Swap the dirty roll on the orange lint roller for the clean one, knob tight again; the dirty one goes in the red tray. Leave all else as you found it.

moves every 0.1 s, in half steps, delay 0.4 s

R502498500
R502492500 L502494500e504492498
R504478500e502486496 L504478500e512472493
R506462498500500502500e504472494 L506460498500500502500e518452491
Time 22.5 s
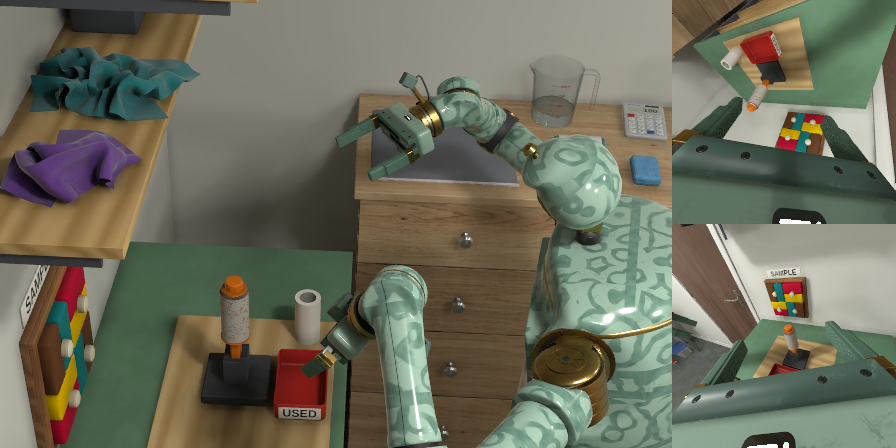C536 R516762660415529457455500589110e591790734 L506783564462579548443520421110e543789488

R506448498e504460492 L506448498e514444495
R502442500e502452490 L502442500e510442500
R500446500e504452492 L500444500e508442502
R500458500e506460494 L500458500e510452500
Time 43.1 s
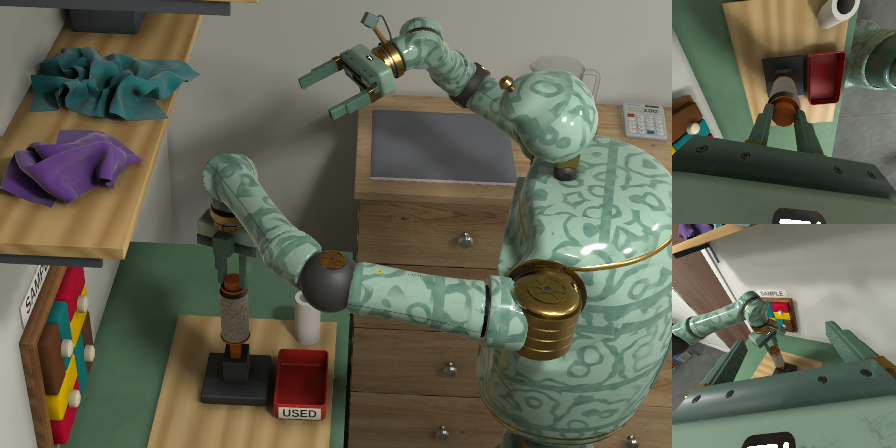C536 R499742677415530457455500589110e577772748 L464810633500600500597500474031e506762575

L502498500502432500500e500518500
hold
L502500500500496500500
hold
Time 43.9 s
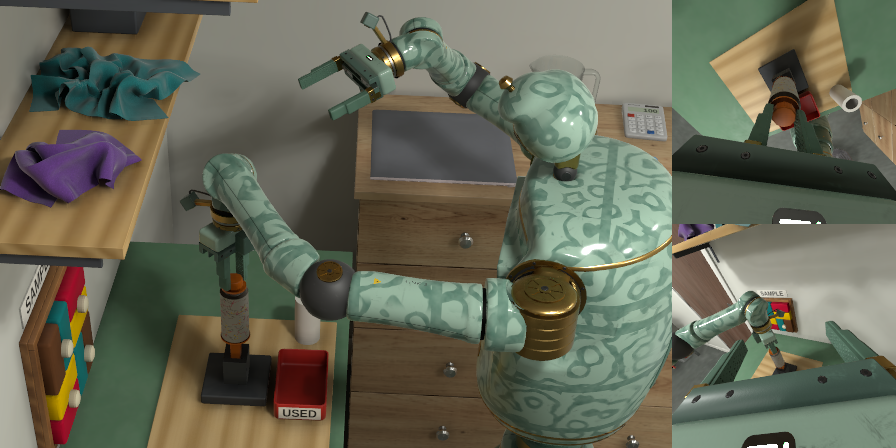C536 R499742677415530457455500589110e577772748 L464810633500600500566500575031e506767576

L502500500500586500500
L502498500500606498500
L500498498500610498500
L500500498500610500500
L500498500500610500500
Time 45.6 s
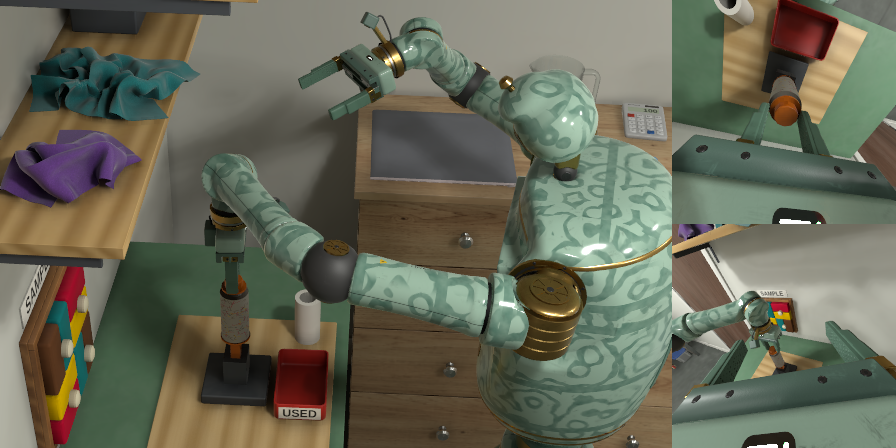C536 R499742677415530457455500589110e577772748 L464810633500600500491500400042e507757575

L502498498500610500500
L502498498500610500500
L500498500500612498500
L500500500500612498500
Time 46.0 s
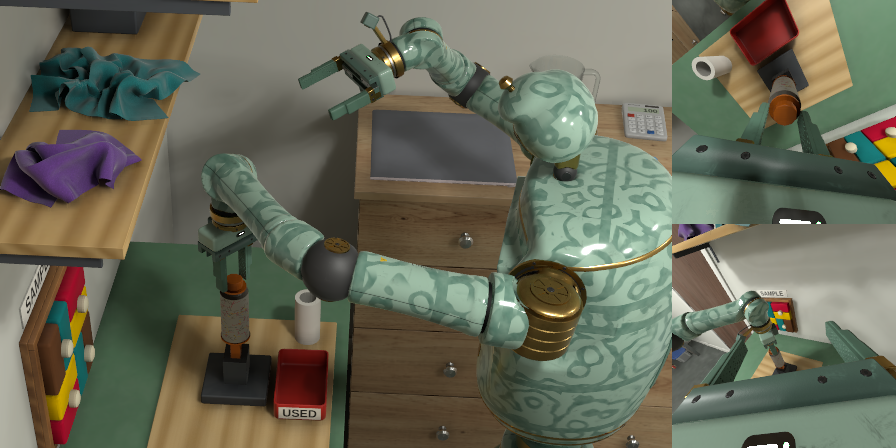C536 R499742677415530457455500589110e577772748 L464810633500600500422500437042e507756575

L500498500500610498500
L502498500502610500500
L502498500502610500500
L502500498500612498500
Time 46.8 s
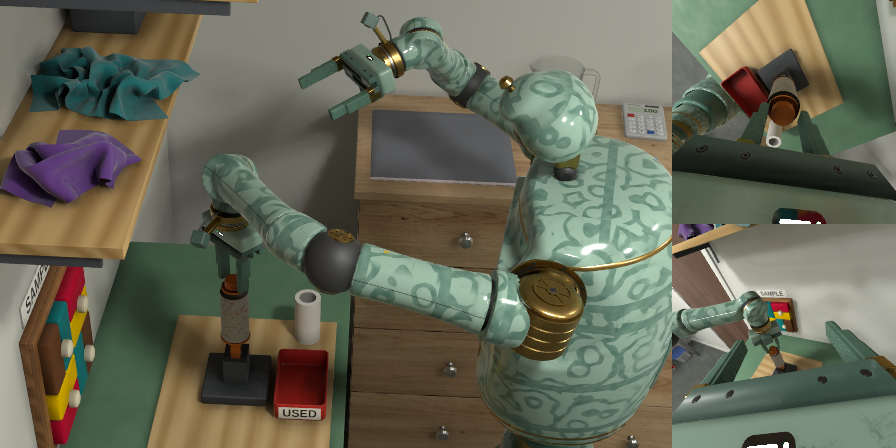C536 R499742677415530457455500589110e577772748 L464810633500600501439499579042e507753575

L502500500500460500500
L502500500500414502500
L502500500500392502500
L500498500500388500500
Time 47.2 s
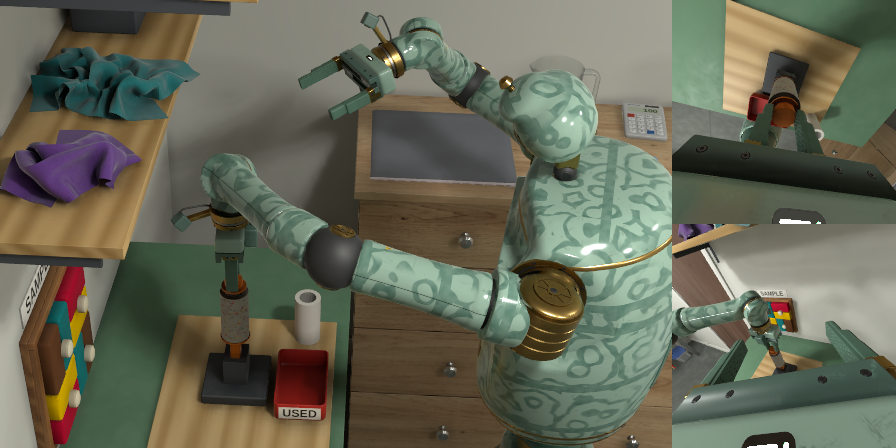C536 R499742677415530457455500589110e577772748 L464810633500600500502500600031e508751576

L500498500500390500500e498514498
L502498500500390502500
L502498500500388502500
L500498500500388502500
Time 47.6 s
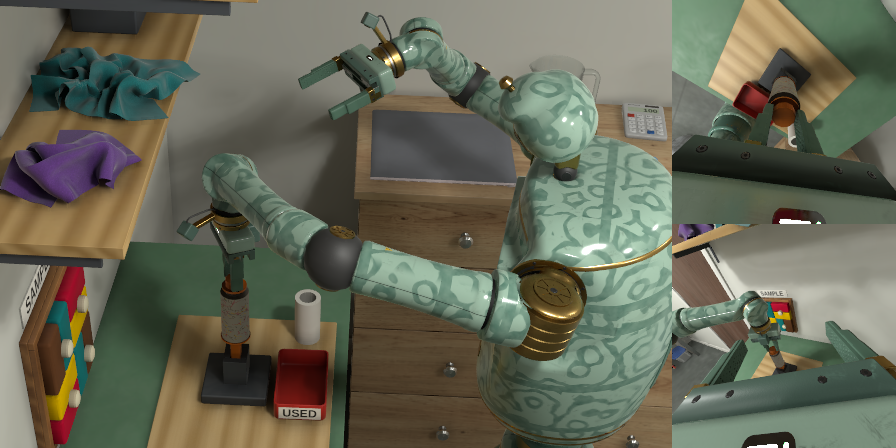C536 R499742677415530457455500589110e576772748 L464810633500600500455500589031e508752575

L500498500500388502500
L500498500500390502500
L500498500500390502500
L500498500500390502500
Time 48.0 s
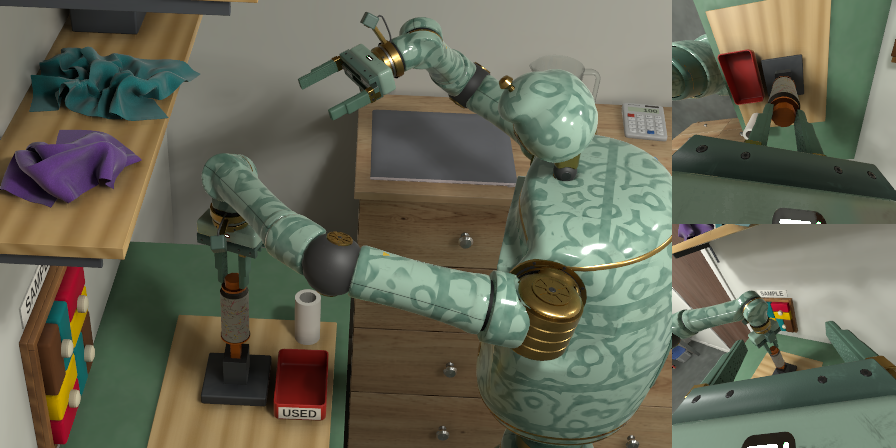C536 R499742677415530457455500589110e577772748 L464810633500600500405500530031e507754575

L500498500500388502500
L500498500500388502500
L500496500500388502500
L500496500500390502500
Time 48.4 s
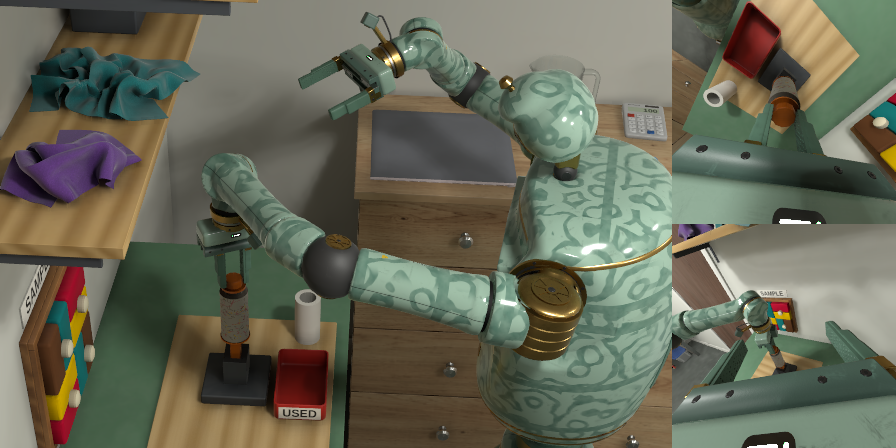C536 R499742677415530457455500589110e577772748 L464809633500600500412500453031e507755575

L502498500500390500500
L502498500500390500500e498518500
L502498500500388500500
L502498500500388500500
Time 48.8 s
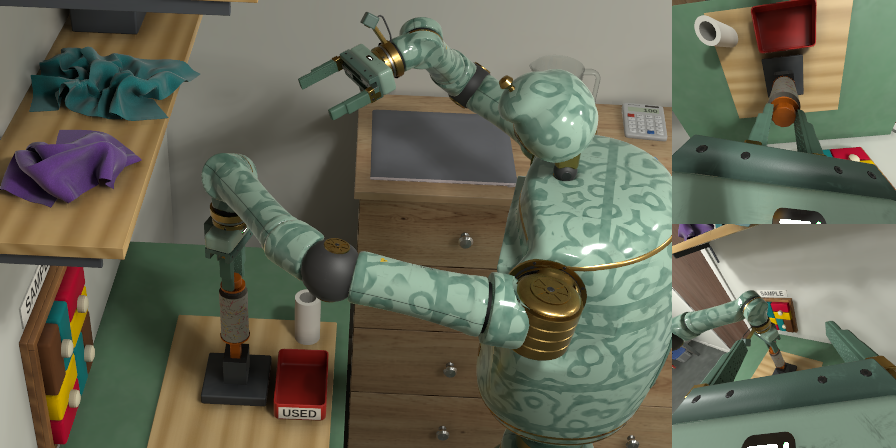C536 R499742677415530457455500589110e577772748 L464809633500600500473500404031e507757575

L502498500500390500500
L502496500500390500500
L502496500500390500500
L502498500498390502500
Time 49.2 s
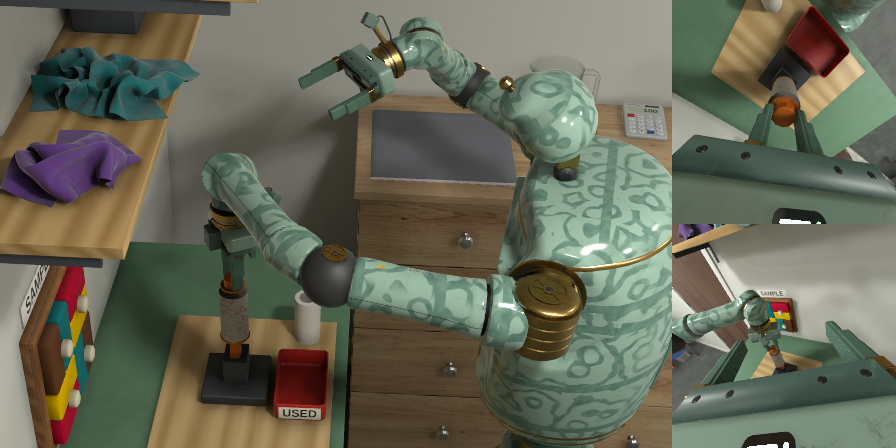C536 R499742677415530457455500589110e576772748 L464809633500600500550500413031e506760575

L502498500498388502500
L500498500500388500500
L500498500500390500500
L502496500500396500500
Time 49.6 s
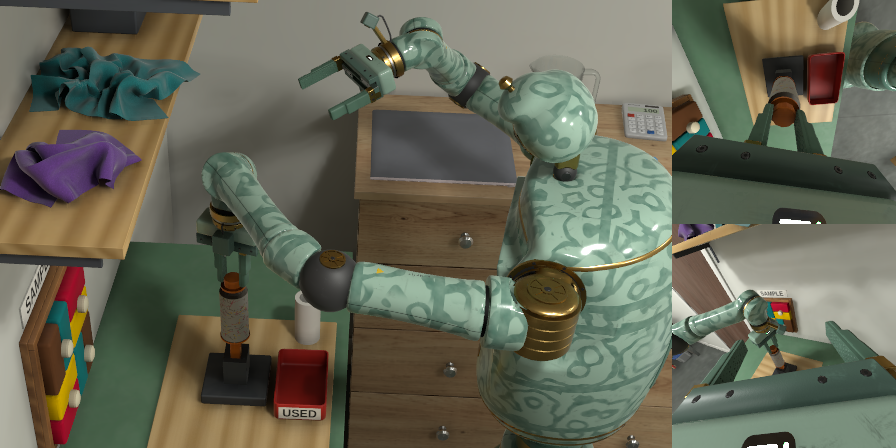C536 R499742677415530457455500589110e576772748 L464809633500600500597500475031e506762575

L502492500500434502500
L500486500500474502500
L500482498500496500500
L502482500
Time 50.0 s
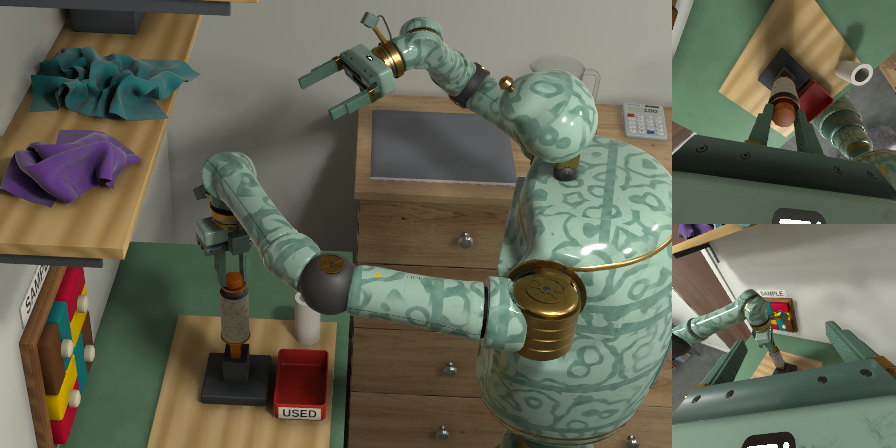C536 R499742677415530457455500589110e576772748 L464809633500600500586500552031e506764576

L502488500
hold
hold
hold
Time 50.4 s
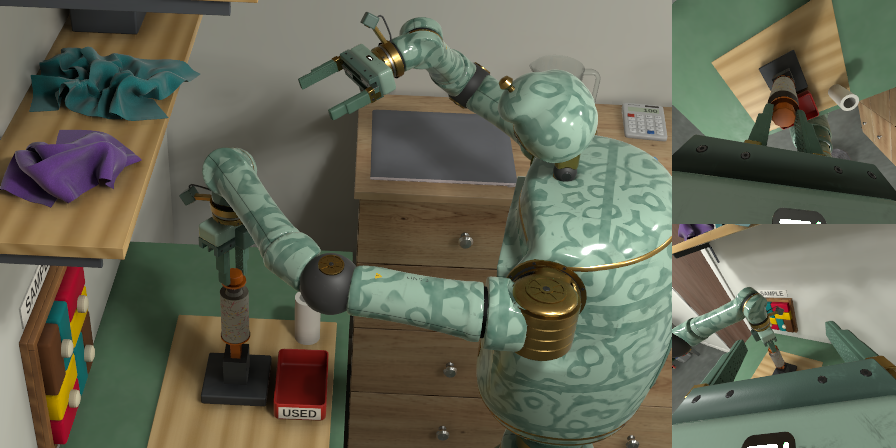C536 R499742677415530457455500589110e576772748 L464807633500600500566500575031e506763576

hold
R491522486504502492494 L489492480500502504500
R479546469507504484484 L474486459500504508500
R466568451511504475500 L457482436503508514500
R459582444513504471490 L446484422503512518500
R457590442513506469500 L442488414503514524500e497512422
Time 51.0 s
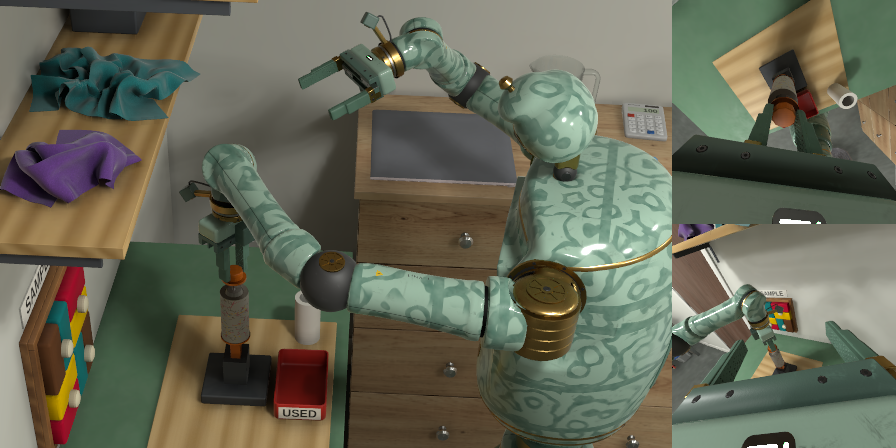C536 R499742677415530457455500589110e576772748 L464805633500600500567500575031e506762576

R459590442513508469490 L440494415503516526500
R459592442515508467500 L440496415503516528500
R459590442515506467492 L442496418503516528500
R461590442513506467500 L455498434503514524500
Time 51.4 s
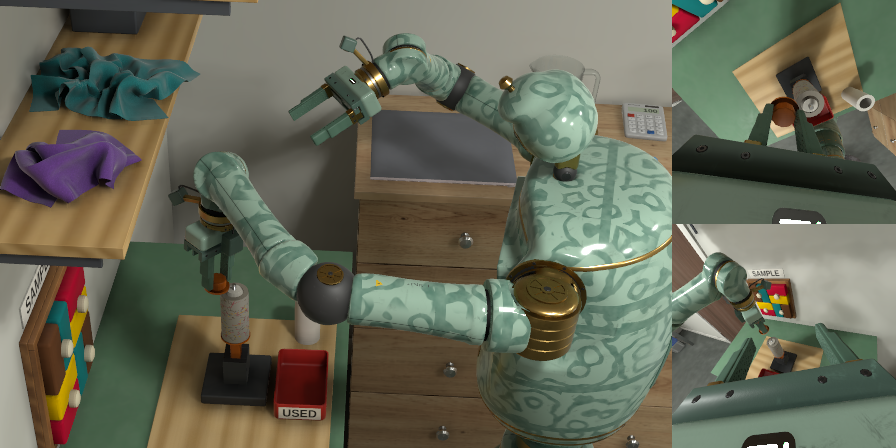C536 R492755669420546461457501590084e567770742 L456802622491600501570505571031e505761566

R461588444513506469500 L468496453503510516500
R461588444513506469500 L485496477
R461586444513506467500 L496498492
R463586444513506467500 L500500500500500502500
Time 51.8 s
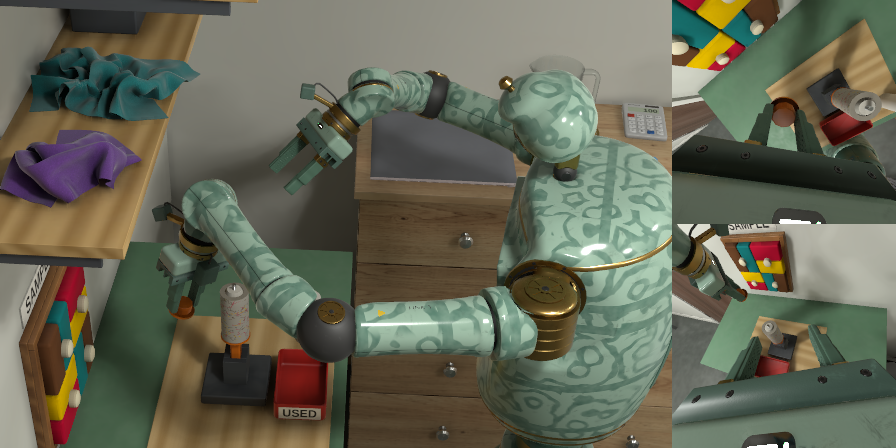C536 R483775656431566470462502592066e554768730 L443801604472596506576518563031e506765549

R463584444513506469500
R470568453511506475500
R478548465507504484500
R489524482504502492500
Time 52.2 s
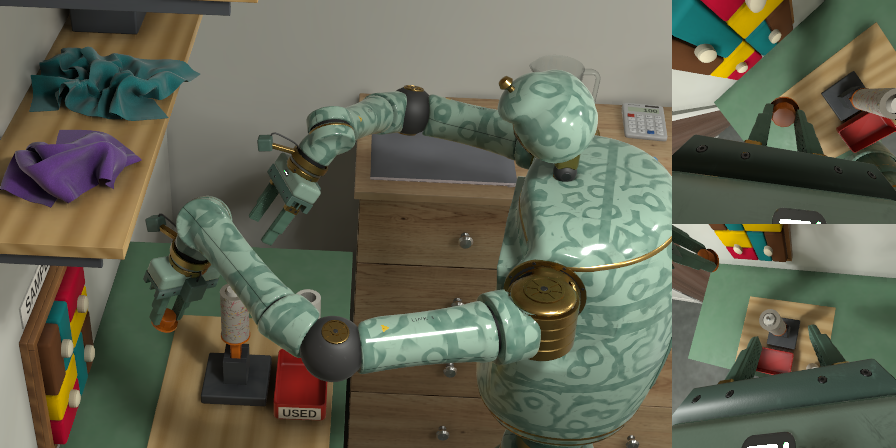C536 R475793645448583480466502594066e543768713 L439801598466594508577523559031e507767544

hold
R500498500
L502498500
hold
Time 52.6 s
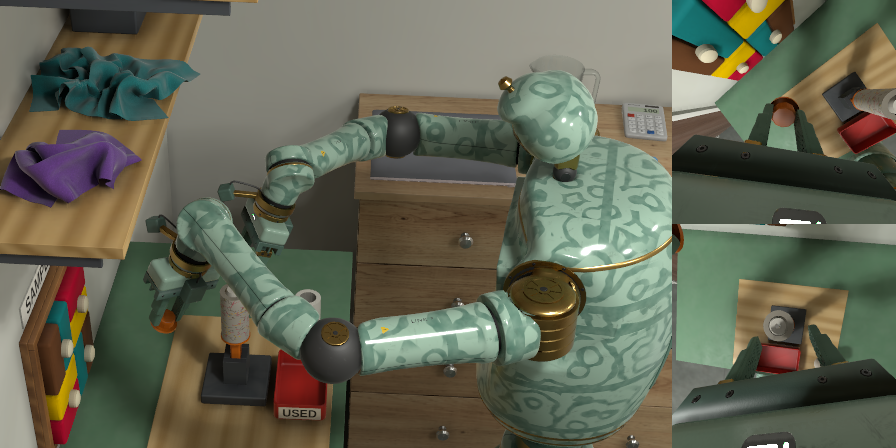C536 R468808635464592489470500596066e537769694 L439801598465593509577523560031e507767543

hold
hold
R502498500
hold
hold
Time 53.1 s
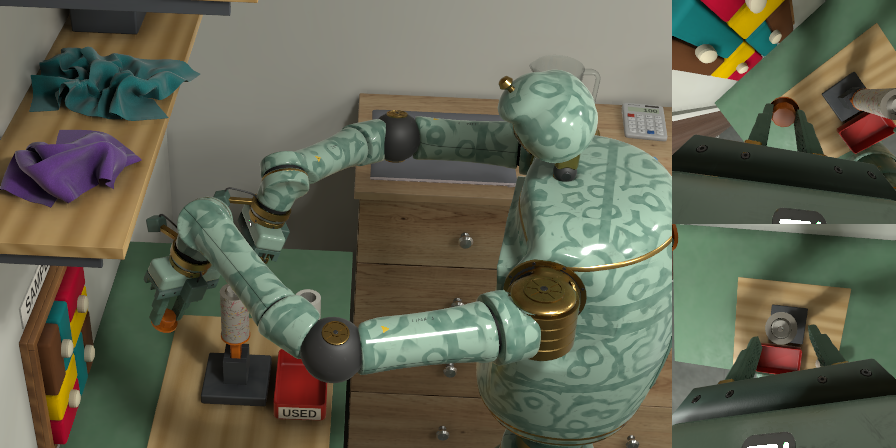C536 R468809634465593489471500596066e537769692 L439801598465593508577523559031e507767543

R498514496500500500497
R494532494500500500496
R488552491
R482562491500500500497
R482558491
R486544495500500500497
